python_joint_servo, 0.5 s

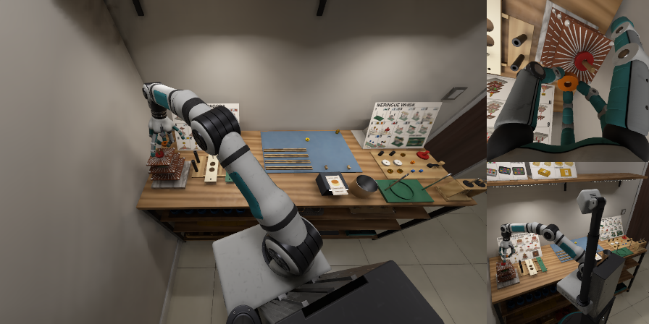R joints -23 49 55 13 74 -18, 690 326 1111, -5 21 -98, 79 60 10, 29, tips 0 -22 146, 90 -30 145, 13 18 146, -13 18 147, -89 -29 145. Torso joints 746. Base. Camera 14 162 1685, 58 -22 -78, -35 -94 0
arm.servo_j([-0.400, 0.853, 0.955, 0.227, 1.295, -0.318])
arm.gripper.move(0.029)
arm.move_thumb(0.000, -0.022, 0.146)
arm.move_index(0.090, -0.030, 0.145)
arm.move_middle(0.013, 0.018, 0.146)
arm.move_ring(-0.013, 0.018, 0.147)
arm.move_little(-0.089, -0.029, 0.145)
torso.move(0.746)
base.move(0.000, 0.000, 0.000)

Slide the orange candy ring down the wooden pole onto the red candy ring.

arm.servo_j([-0.501, 0.861, 0.889, -0.003, 1.352, -0.209])
arm.gripper.move(0.014)
arm.move_thumb(0.000, -0.009, 0.140)
arm.move_middle(0.006, 0.009, 0.141)
arm.move_ring(-0.005, 0.009, 0.141)
